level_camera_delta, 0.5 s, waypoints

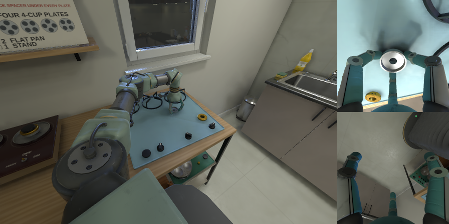R 451 256 -128, 0 100 0, -64 0 77, 142, tips 0 -82 147, 71 41 147, -71 41 147. L 37 536 659, 0 100 0, -53 0 85, 54, tips 0 35 146, 30 -17 145, -30 -17 145. Base. Head 50 40. Camera 560, 0 65 76, 100 0 0

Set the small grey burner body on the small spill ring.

R500500500i500500500 L494458488501498501485t500485495i482511493m519511493 B500500500
